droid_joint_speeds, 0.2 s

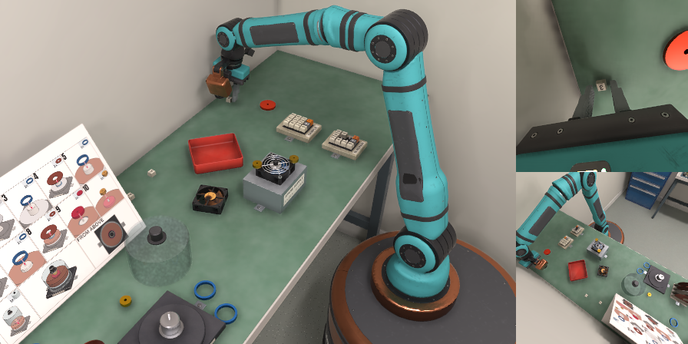R joints -1 14 97 1 63 -103, 804 20 825, 10 2 -99, -97 -24 -10, 30. Base. Camera -305 1113 1817, 51 -57 -65, -75 -67 -1

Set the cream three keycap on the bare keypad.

[0.00, 0.01, 0.02, 0.00, -0.03, 0.00, 0.73, 0.000, 0.000, 0.00]
